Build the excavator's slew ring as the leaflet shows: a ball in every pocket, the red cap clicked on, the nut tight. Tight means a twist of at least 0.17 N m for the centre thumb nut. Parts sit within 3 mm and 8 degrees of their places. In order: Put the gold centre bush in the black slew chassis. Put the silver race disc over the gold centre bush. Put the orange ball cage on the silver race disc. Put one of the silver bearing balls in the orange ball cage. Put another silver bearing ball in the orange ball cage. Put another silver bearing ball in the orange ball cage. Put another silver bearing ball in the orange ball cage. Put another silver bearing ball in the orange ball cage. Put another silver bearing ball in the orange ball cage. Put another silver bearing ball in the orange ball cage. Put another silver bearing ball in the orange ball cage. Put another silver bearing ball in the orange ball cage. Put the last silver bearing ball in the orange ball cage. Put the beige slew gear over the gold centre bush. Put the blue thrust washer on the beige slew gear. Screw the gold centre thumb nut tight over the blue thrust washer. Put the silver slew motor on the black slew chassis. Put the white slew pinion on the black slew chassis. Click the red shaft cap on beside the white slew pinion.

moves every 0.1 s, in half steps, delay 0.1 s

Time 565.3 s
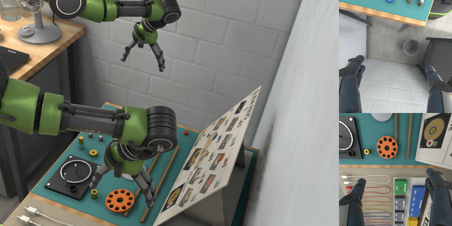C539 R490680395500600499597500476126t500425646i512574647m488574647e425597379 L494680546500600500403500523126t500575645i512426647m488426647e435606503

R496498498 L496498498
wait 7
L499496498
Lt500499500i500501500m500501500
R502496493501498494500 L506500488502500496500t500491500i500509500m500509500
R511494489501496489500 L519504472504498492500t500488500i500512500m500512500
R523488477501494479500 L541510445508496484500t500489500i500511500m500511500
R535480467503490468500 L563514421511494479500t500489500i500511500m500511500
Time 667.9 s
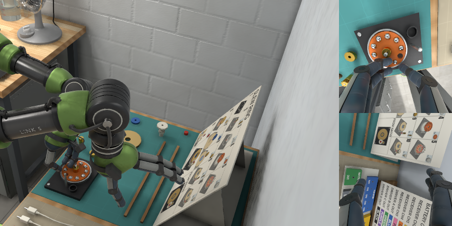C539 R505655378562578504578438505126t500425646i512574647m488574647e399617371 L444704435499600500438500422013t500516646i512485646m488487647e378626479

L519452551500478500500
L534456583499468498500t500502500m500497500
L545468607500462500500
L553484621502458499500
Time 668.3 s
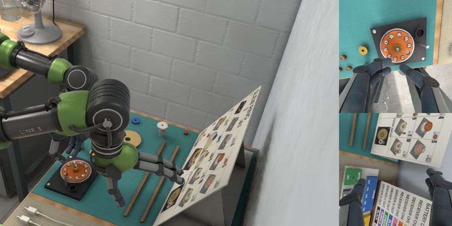C539 R505655378562578505578438505126t500425646i512574647m488574647e399617371 L447697441500600500445500416017t500517645i512483646m488483647e375625479

L556494627502456499500
L555498629502456499500
L555498629502456499500
L556498631503456500500
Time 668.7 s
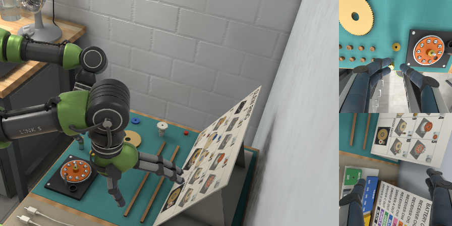C539 R505655378562578505578438505126t500425646i512574647m488574647e399617371 L456695461500600499467499406018t500518646i512483646m488483647e376625476

L556500631503456500500
L556500631503456500500
L555502629502456499500
L554510625502458499500
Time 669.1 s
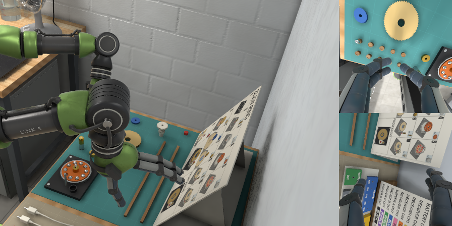C539 R505655378562578505578438505126t500425646i512574647m488574647e399617371 L465695482500600499491499400018t500518646i512483646m488483647e385626476

L550524616502460499500
L538536592503466500500
L523540558504476499500
L509534528504486499500
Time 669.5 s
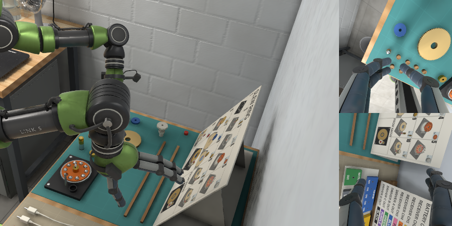C539 R505655378562578504578438505126t500425646i512574647m488574647e399617371 L474699501500600499514499401018t500518646i512483646m488483647e395625482

hold
hold
hold
hold
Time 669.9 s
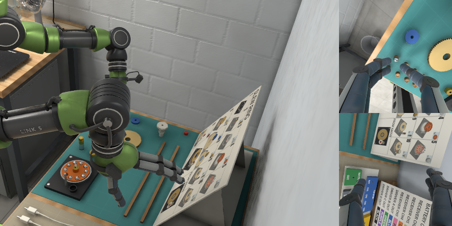C539 R505655379562578504578438505126t500425646i512574647m488574647e399617371 L475703505500600501520501402018t500518646i512483646m488483647e397625483

hold
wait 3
L498498497
hold
hold
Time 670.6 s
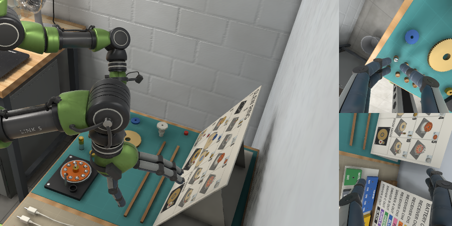C539 R505655378562578504578438505126t500425646i512574647m488574647e399617371 L475703505500600501520501402018t500518646i512483646m488483647e397625483

hold
L499512498497500500500
L499524498
L499530498
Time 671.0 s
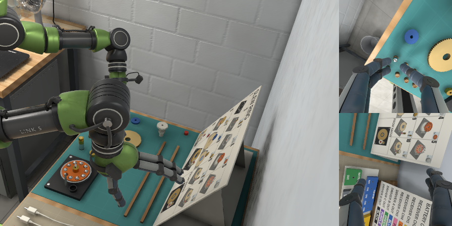C539 R505655378562578504578438505126t500425646i512574647m488574647e399617371 L475704505500600500520500402018t500518646i512483646m488483647e397625483

L497528500
L497518500
hold
hold
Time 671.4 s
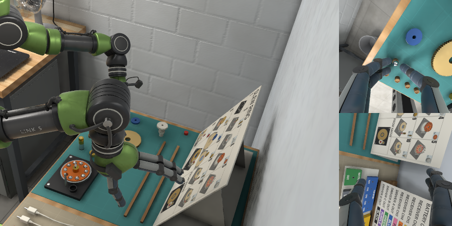C539 R505655379562578504578438505126t500425646i512574647m488574647e399617371 L475709505500600500520500402018t500518646i512483646m488483647e399624484

Lt500495500i500504500m500504500
Li500505500m500505500
Lt500494500m500505500
Lt500494500i500505500m500506500
Lt500494500i500505500m500505500
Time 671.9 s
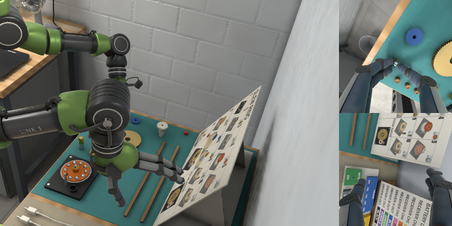C539 R505655378562578504578438505126t500425646i512574647m488574647e399617371 L475709505500600500520500402009t500513646i512487647m488487647e399624484

Lt500499500i500500499m500506500
Li500500499m500506499
Lt500495498i500504499m500502499
hold
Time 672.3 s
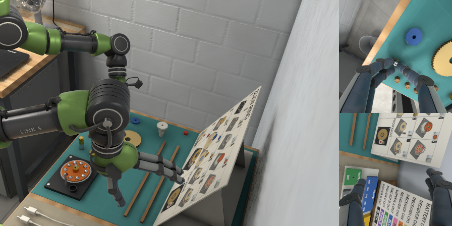C539 R505655378562578504578438505126t500425646i512574647m488574647e399617371 L475709505500600500520500402004t500511646i512487647m488493647e399624484

hold
L497496500
L497488500
L499474498
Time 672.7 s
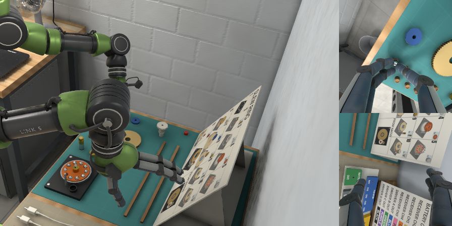C539 R505655378562578504578438505126t500425646i512574647m488574647e399617371 L475709505500600500520500402002t500510646i512487647m488494646e399624484

L496450495500502500500t500497499
L493430485498504501500
L480432455500508500500
L467448422500510500500
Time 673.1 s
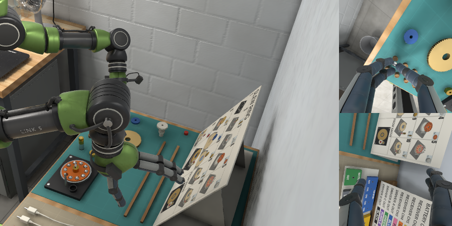C539 R505655379562578504578438505126t500425646i512574647m488574647e399617371 L475702504500600500519500402002t500509646i512487648m488494646e397625483

L455470393500510500500
L449486380500512500500
L447494374500512500500
L447498374498512501500
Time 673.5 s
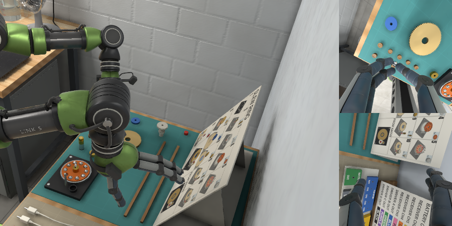C539 R505655378562578504578438505126t500425646i512574647m488574647e399617371 L469696490500600500514500401002t500509646i512487648m488494646e387626477

L447500374498510501500
L447500377497510500500
L446500375499510498500
L447498374499512498500
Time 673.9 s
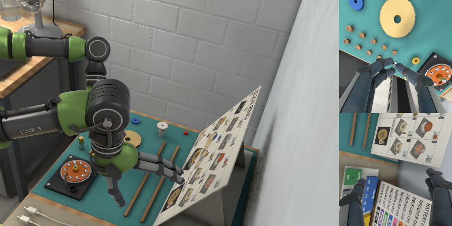C539 R505655378562578504578438505126t500425646i512574647m488574647e399617371 L461696469500600500507500400002t500509646i512487648m488494646e376625475

L447498374497512500500
L449500375497512500500
L449508375497510500500
L451516381497510500500t500498499i500506498
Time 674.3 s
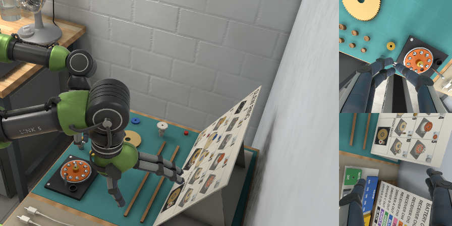C539 R504655378562578504578438505126t500425646i512574647m488574647e399617371 L453696449500600501501501400002t500509646i512487648m488494646e369624479

L459528402497508500500
L467538429498508501500
L482538458
L491532479
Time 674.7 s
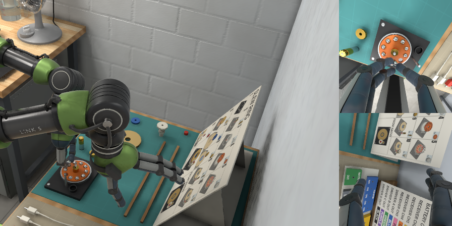C539 R505655378562578504578438505126t500425646i512574647m488574647e399617371 L446699432500600500495500400002t500510646i512487648m488494646e369624483

L497518492
hold
hold
L498500501499500498500
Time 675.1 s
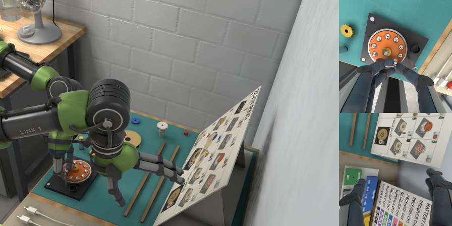C539 R505655378562578504578438505126t500425646i512574647m488574647e399617371 L445704429499600500494500400002t500510646i512487648m488494646e371625483

hold
hold
hold
Lt500499500i500503499
Lt500499500i500501500
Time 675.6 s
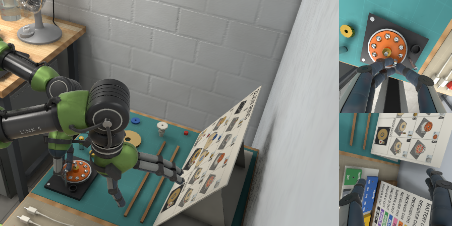C539 R505655378562578504578438505126t500425646i512574647m488574647e399617371 L445704430500600500494500400002t500510646i512487648m488494646e371625483

Lt500502500i500498500m500498500
Lt500503500i500497500m500497500
Lt500504499i500496499m500495500
Lt500504500i500496500m500495500
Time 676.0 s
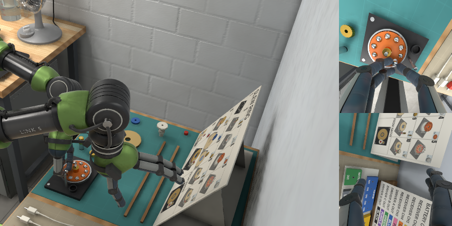C539 R505655378562578504578438505126t500425646i512574647m488574647e399617371 L445704430500600500494500400006t500512646i512485648m488492646e371625483

Li500500499m500495501
Lt500502500
L497492500
L497482500i500502500
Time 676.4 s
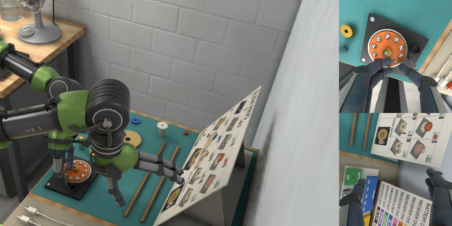C539 R505655378562578504578438505126t500425646i512574647m488574647e399617371 L445704430500600500494500400013t500515646i512484647m488487647e371625483

L501464502t500508500i500494500m500491500
L506446508500498500500t500516500i500485500m500483500
L522442526t500523500i500477500m500476500
L542454548t500526500i500473500m500473500
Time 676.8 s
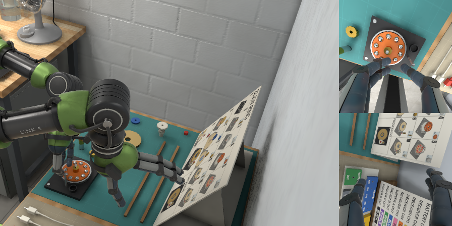C539 R505655378562578504578438505126t500425646i512574647m488574647e399617371 L446699430500600499495499400026t500522646i512479647m488480647e370624483

L561472569500496500500t500519500m500480500
L574486579t500513499
L578496584501496502500t500505499
L579498585503496500500
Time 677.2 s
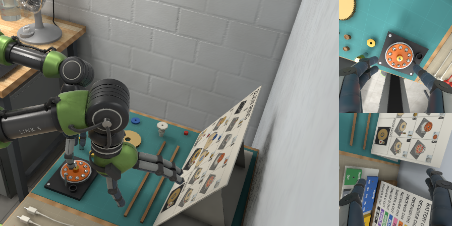C539 R504655378562578504578438505126t500425646i512574647m488574647e399617371 L454693439500600499496499400076t500548646i512454647m488454647e372625480

L578500587503496500500
L576498588502496499500
L576498585502496499500
L576500585
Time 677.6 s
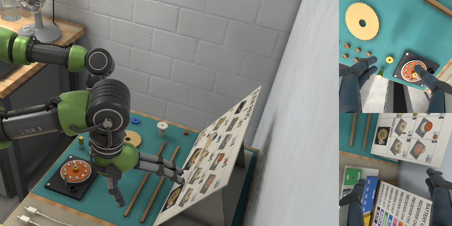C539 R505655378562578504578438505126t500425646i512574647m488574647e399617371 L467693453500600499499499400079t500549645i512453647m488453647e382626476

L576506585503496500500
L575516583
L567532572502496499500
L551548556
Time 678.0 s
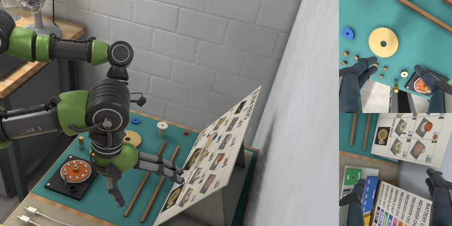C539 R505655378562578504578438505126t500425646i512574647m488574647e399617371 L480694467500600499501499400079t500549645i512453647m488453647e395625477

L531554537502496499500
L515546519
L503532508
hold
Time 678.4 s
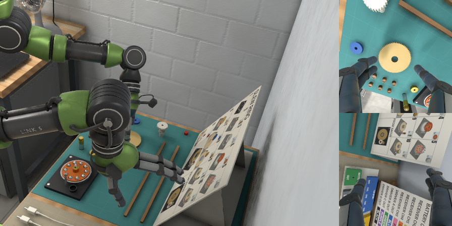C539 R505655379562578504578438505126t500425646i512574647m488574647e398617371 L487703475499600500502500400079t500549645i512453647m488453647e404624479

hold
hold
hold
L499508498
L499518498
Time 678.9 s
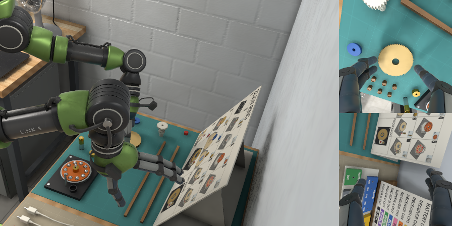C539 R505655378562578504578438505126t500425646i512574647m488574647e398617371 L487705475500600500503500400079t500549645i512453647m488453647e405623480

L499522498
L497520500
hold
hold
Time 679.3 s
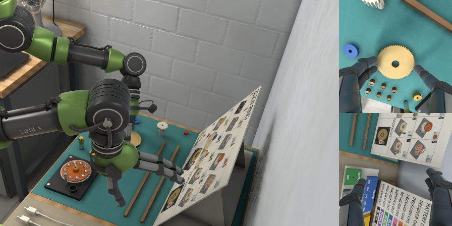C539 R505655378562578504578438505126t500425646i512574647m488574647e399617371 L487708475500600500503500400079t500549645i512453647m488453647e406623480

L499500498499500498500
Lt500495501i500504500m500503500
Lm500504500
Lt500495500i500504500m500499500
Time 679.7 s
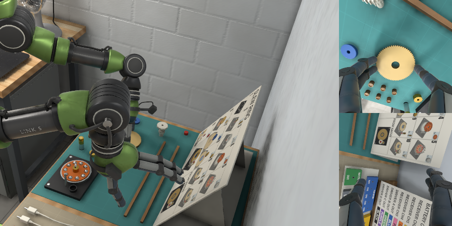C539 R505655378562578504578438505126t500425646i512574647m488574647e398617371 L487709475500600500503500400079t500549645i512453647m488453647e406623480

Lt500498500i500501500m500501500
Lt500495500i500504500m500504500
hold
Lt500495500i500505500m500505500
Lt500495500m500505500
L497500500t500495500i500505500m500505500
Lt500494499i500506499m500506499
L497500500t500493499i500507499m500507499
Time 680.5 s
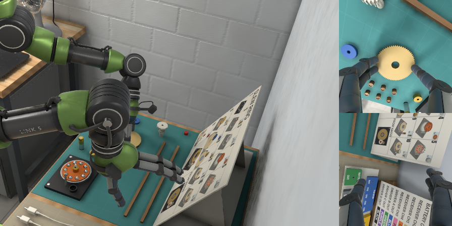C539 R505655378562578504578438505126t500425646i512574647m488574647e399617371 L487708475500600500503500400069t500542646i512456647m488455647e406623480

L497490500t500492499i500508499m500509499
L496474498t500492499i500508500m500508500
L491444492t500491499i500509500m500508500
L482418481t500490499m500509500
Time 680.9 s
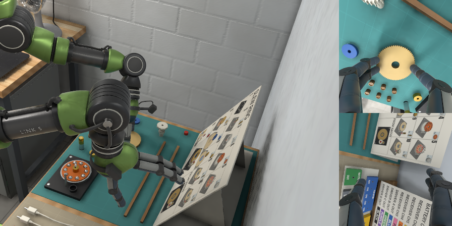C539 R505655378562578504578438505126t500425646i512574647m488574647e399617371 L487707475500600500503500400065t500540645i512458646m488458646e406623480

L462410458i500510499
L443416433
L424442412
L413466398
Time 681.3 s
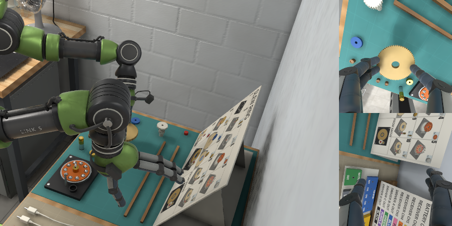C539 R505655379562578504578438505126t500425646i512574647m488574647e398617371 L483694470501600500503500400064t500540645i512459647m488459647e397625478

L408486392
L407494390
L405498391
L408502394
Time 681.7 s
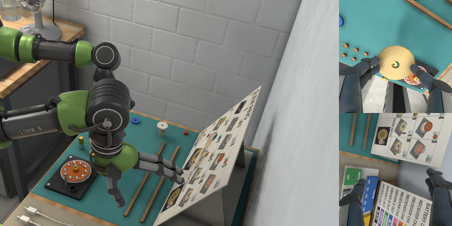C539 R505655378562578504578438505126t500425646i512574647m488574647e399617371 L469690453500600500503500400064t500540645i512459647m488459647e382626476

L417518407
L434536425
L458544452
L478544474
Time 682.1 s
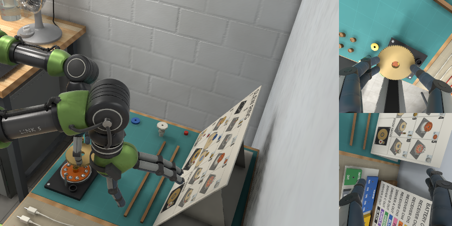C539 R504655378562578504578438505126t500425646i512574647m488574647e399617371 L456692437500600500503500400064t500540645i512459647m488459647e373625480

L491528492
hold
hold
hold
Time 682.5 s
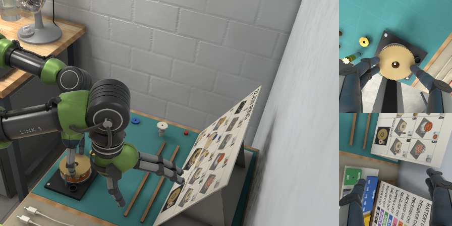C539 R505655378562578504578438505126t500425646i512574647m488574647e399617371 L453698434500600500503500400064t500540645i512459647m488459647e373625481

hold
L500500500
L501502502501500502500
L501506502
L500506500
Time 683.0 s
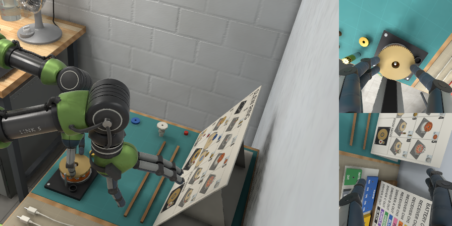C539 R504655378562578504578438505126t500425646i512574647m488574647e399617371 L453698434500600500503500400064t500540645i512459647m488459647e373625480

L500506500
hold
L500502500
L498500501
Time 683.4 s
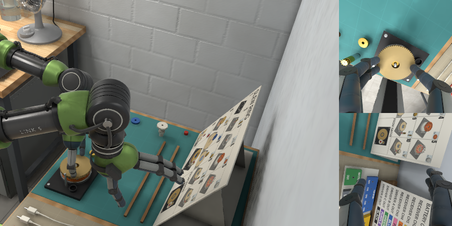C539 R505655378562578504578438505126t500425646i512574647m488574647e399617371 L453700434499600500503500400064t500540645i512459647m488459647e374625480

L497500502
L496500501
L494500499
L496502498
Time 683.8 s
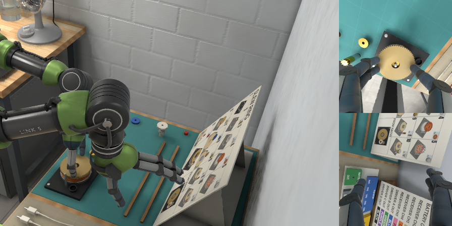C539 R505655378562578504578438505126t500425646i512574647m488574647e399617371 L453700434500600500503500400064t500540645i512459647m488459647e374625480

hold
hold
L497504500
L498508501
L498510501
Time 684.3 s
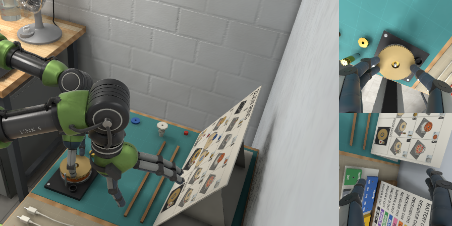C539 R505655378562578504578438505126t500425646i512574647m488574647e399617371 L453700434500600500503500400064t500540645i512459647m488459647e373625480

L497498500
L497498500
hold
hold
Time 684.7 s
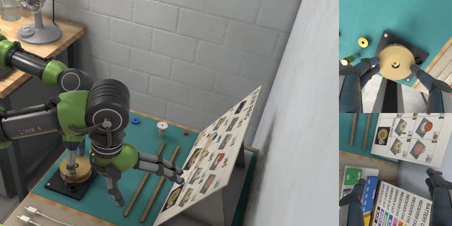C539 R505655378562578504578438505126t500425646i512574647m488574647e399617371 L453700434499600500503500400064t500540645i512459647m488459647e374625480

hold
hold
L497496500
L497492500
hold
